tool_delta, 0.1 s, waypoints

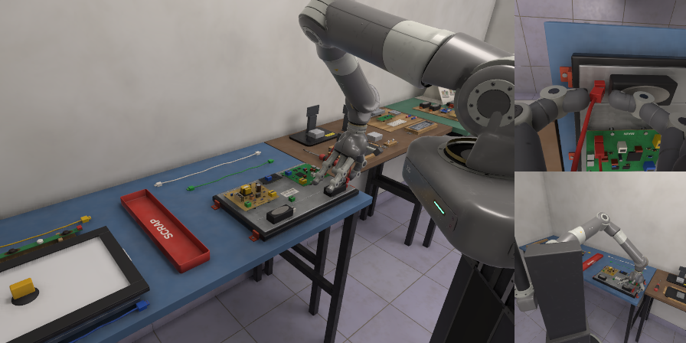R 320 588 1074, -5 100 -5, -77 -7 -63, 20, tips 0 -24 158, 30 125 157, 0 19 160, -30 125 157. Base. Camera 1447, 1 46 89, 100 -3 0

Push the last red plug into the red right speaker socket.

R499500500499500500498t500499500i500500500m500495499r500500500 B500500500
